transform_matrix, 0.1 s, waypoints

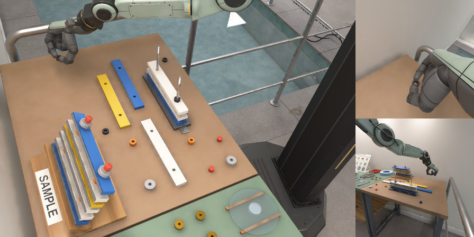R 868 -185 104, 30 23 -93, 60 -80 -1, 5, tips 22 37 128, 24 71 131, 8 52 81, -13 50 72. Base. Camera 733 692 812, -20 -63 -75, -98 20 9
matrix: 0.739 0.605 0.297 0.868 0.559 -0.796 0.232 -0.185 0.376 -0.005 -0.926 0.104; gripper: 0.005; thumb: 0.022 0.037 0.128; index: 0.024 0.071 0.131; middle: 0.008 0.052 0.081; ring: -0.013 0.050 0.072
base: 0.000 0.000 0.000

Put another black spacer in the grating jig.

matrix: 0.734 0.612 0.295 0.868 0.568 -0.791 0.226 -0.185 0.372 0.002 -0.928 0.113; gripper: 0.002; thumb: 0.023 0.039 0.127; index: 0.025 0.068 0.129; middle: 0.008 0.053 0.080
